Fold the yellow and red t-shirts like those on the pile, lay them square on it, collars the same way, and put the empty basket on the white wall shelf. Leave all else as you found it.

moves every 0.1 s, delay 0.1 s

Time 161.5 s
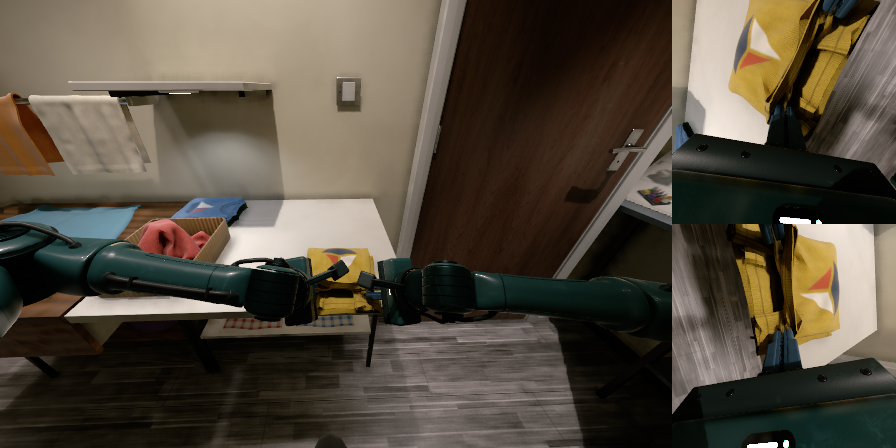C532 R516602341467571562494433574003e608560290 L483602341515573567515565426003e402548302 E499531

R502508502 L497509501
R501509502 L498509501
R500508501 L499509500e503500501
R500506500 L499507500e503499501
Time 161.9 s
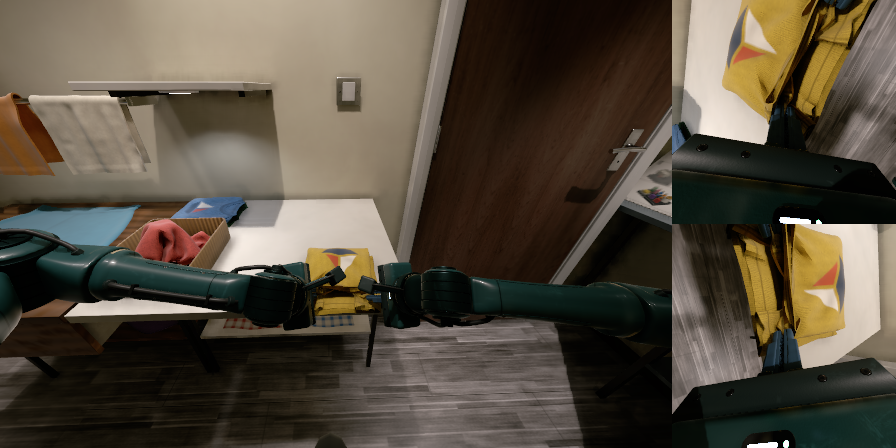C532 R517605342467571562494433574003e608562289 L482605342515573567515565426003e401550301 E499531

R501505500 L500505500e500502500
hold
hold
hold
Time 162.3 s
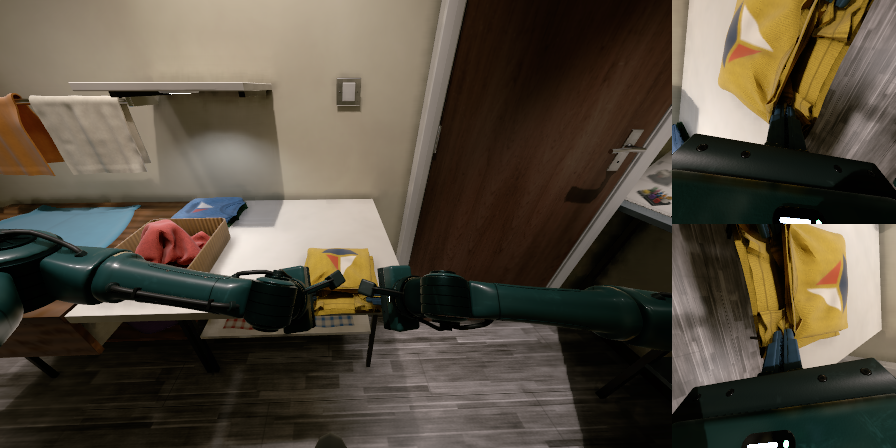C532 R517607342467571562494433574003e608563289 L482607342515573567515565426003e401550301 E499531

hold
hold
R500501498 L500501499
R500501496 L500500497
